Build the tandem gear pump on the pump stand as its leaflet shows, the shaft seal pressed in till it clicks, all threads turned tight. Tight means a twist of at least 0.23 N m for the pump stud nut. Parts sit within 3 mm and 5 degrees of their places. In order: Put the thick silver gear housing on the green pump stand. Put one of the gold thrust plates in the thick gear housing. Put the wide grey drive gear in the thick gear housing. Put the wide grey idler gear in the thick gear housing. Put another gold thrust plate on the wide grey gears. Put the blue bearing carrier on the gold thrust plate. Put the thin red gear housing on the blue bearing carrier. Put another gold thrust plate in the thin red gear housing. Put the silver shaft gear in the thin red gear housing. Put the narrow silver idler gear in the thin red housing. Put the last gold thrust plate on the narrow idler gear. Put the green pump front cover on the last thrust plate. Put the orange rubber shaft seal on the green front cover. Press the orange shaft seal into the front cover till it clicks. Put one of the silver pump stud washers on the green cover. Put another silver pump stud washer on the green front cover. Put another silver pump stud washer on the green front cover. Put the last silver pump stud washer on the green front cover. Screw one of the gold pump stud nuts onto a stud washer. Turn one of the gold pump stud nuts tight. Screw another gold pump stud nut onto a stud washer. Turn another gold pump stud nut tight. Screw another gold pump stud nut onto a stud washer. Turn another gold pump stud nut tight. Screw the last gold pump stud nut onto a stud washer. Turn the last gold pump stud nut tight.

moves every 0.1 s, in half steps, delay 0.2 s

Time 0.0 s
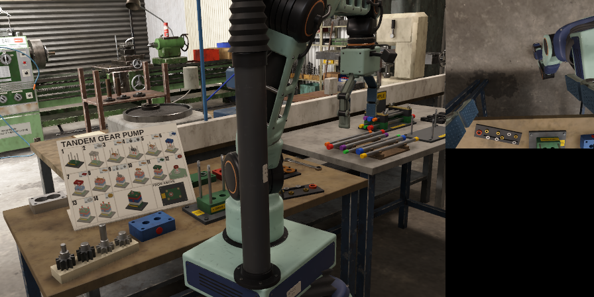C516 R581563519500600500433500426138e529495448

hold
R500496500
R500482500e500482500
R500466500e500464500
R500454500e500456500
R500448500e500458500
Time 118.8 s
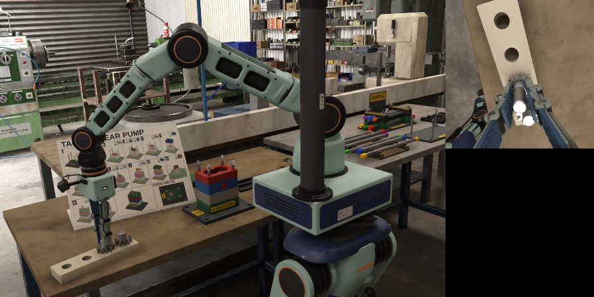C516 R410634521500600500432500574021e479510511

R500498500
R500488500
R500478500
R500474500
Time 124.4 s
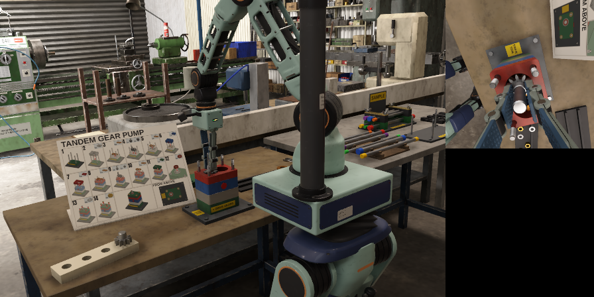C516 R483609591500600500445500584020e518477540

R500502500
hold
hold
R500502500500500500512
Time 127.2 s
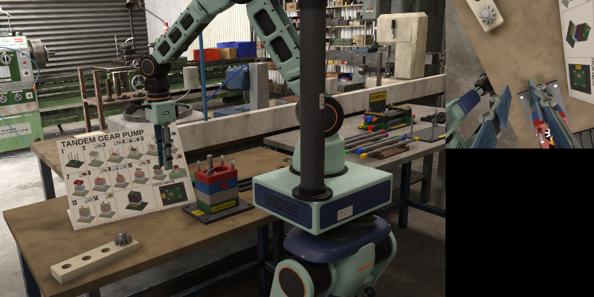C516 R449596559501600500452500588033e514476524

R424556426500504502500
R425556428500506502500
R429556433500506502500
R439562441500504502500
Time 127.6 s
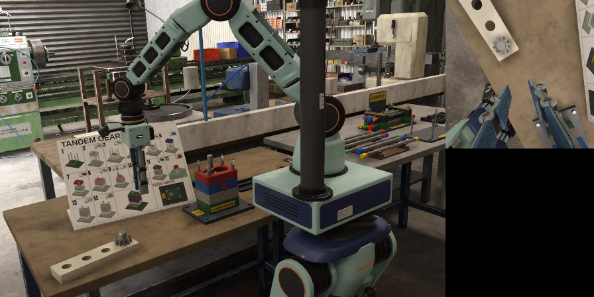C516 R433608543501600500456500590033e500485519

R457570458500502502500
R476564477
R489544492
R496524499
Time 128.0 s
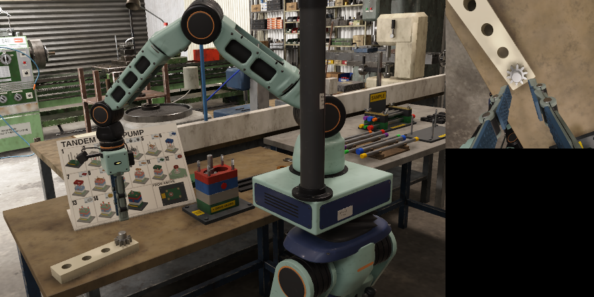C516 R421622531501600500458500591033e488497513

hold
hold
hold
R500500500
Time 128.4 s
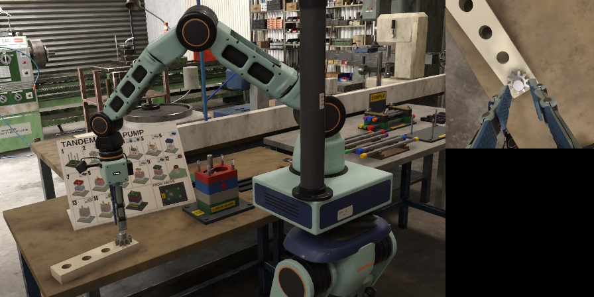C516 R420627531500600500458500591033e485501513

R500502500
R502508498
R503514496
R501522496
R500528498
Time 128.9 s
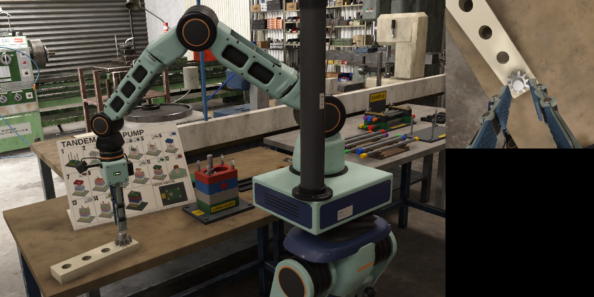C516 R420628531500600500458500591033e485501513

R500524500
R500518500
hold
R500504502
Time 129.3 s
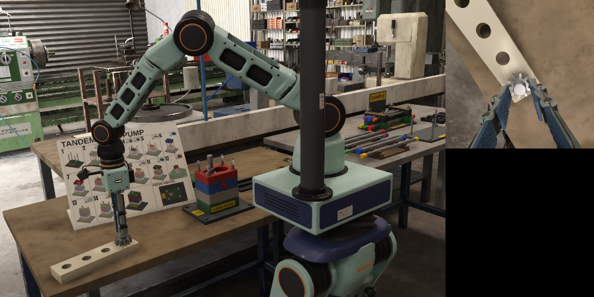C516 R421633530500600500458500591033e483503513

hold
R500500500
R500500500500500500478
hold
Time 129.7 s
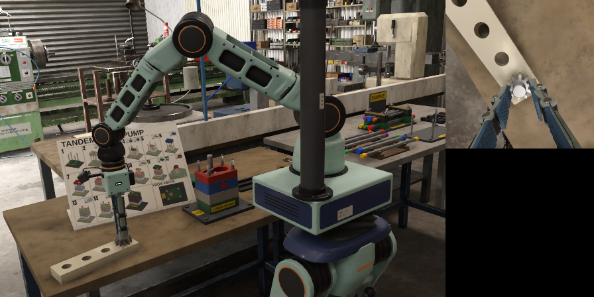C516 R421634531500600500458500591033e482504513

R500500500
hold
hold
hold
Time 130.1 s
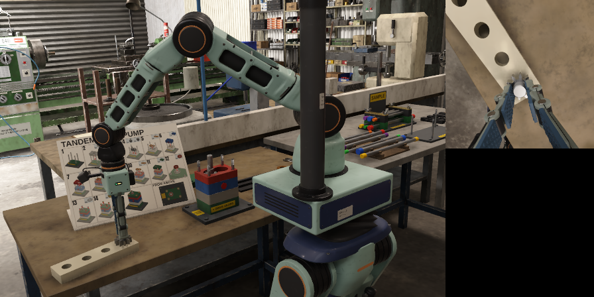C516 R421634531500600500458500591021e482504513

R500498500
R500488500
R500476500
R500474502
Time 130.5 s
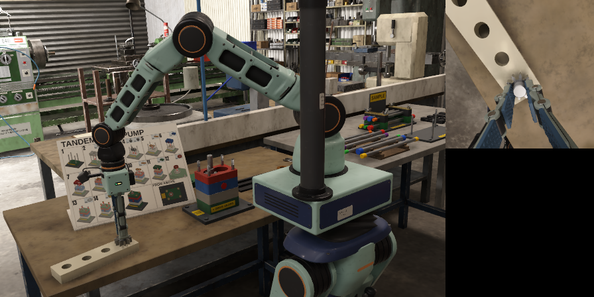C516 R421634530500600500458500591021e482504513

R500474502
R502464502
R509448508
R528430523500498500500
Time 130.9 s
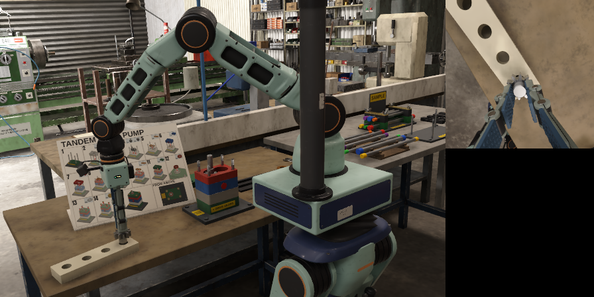C516 R421628531500600500458500591020e484502513

R547418543
R563418560500496500500
R573428568500494498500
R577432572500494498500
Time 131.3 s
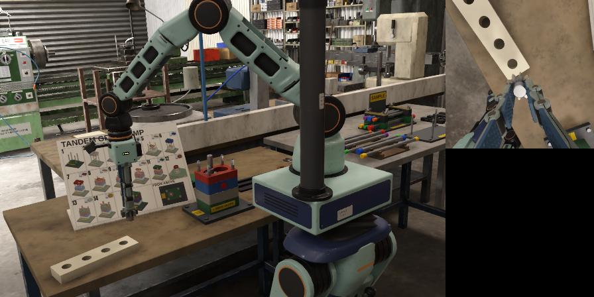C516 R428613537499600500457499590020e493491515

R575432572500496498500
R579430573500496498500
R577432570500494498500
R577432572500494498500
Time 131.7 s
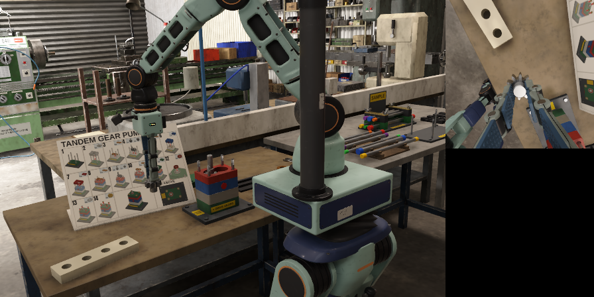C516 R444598553499600500454499589020e508479521

R578432575500494498500
R580440577
R582448577500494498500
R585458580500494500500
